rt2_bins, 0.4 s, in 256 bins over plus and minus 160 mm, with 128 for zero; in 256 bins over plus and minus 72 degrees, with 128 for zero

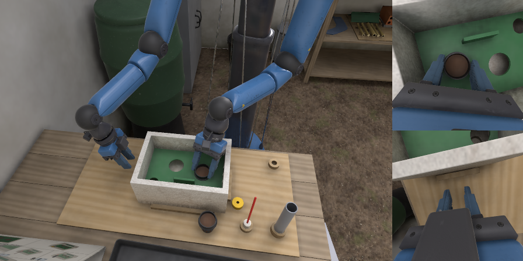R 591 -245 98, -7 30 -95, 97 24 0, 28. L 530 11 100, 48 -8 -87, -15 -99 0, 52. Base. Camera 968 183 850, -60 -26 -76, -38 93 -2

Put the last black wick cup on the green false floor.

0 129 129 128 128 128 128 178 128 128 128 128 128 128 43 128 128 128
